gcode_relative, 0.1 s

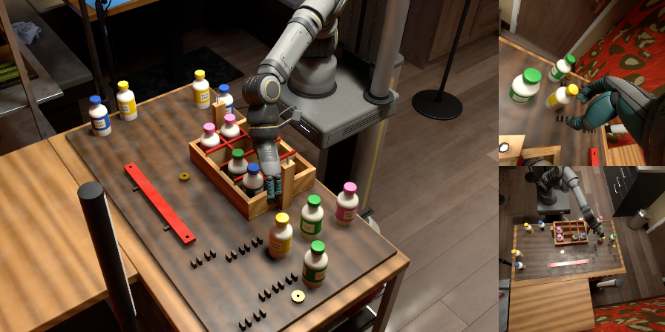R 489 358 160, 0 -1 -100, 50 87 -1, 36, tips 13 15 104, 20 64 105, 6 64 105. Base. Camera 992 979 977, -43 -59 -68, -81 58 0

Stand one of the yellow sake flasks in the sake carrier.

G91 G1 X1.1 Y7.3 Z-3.9 A0.0 B0.0 C0.0 S36.3
